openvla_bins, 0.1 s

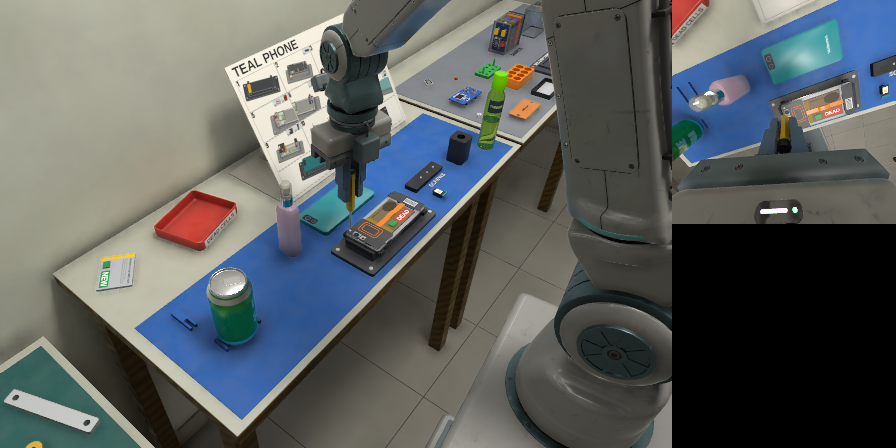R 22 -52 810, 0 75 66, 81 -39 44, 14. Base. Camera 1359, 0 -75 -67

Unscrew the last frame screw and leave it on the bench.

128 129 129 128 128 128 0 128 128 128
